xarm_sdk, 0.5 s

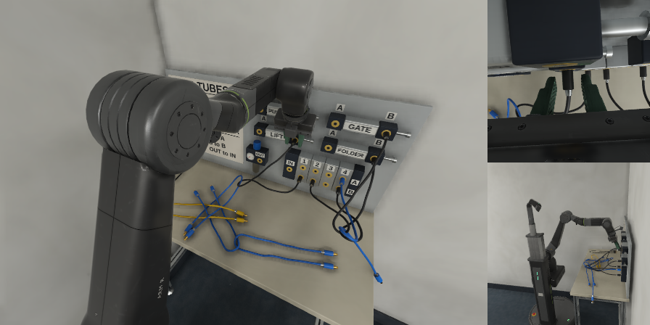R -11 -680 1057, 1 -41 -91, -100 -1 0, 32. Base. Head -63 37. Camera -132 -80 1417, 36 -71 -60, -89 -45 0
arm.set_servo_cartesian([-11.3, -679.7, 1057.0, -179.7, -24.4, -89.3])
arm.set_gripper_position(251)
base.move(0.0, 0.0, 0.0)
head.move(-63.1, 37.1)

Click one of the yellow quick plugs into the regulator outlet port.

arm.set_servo_cartesian([-8.2, -654.0, 1085.9, -179.9, -23.7, -90.3])
base.move(0.0, 0.1, 0.0)
head.move(-62.9, 37.1)
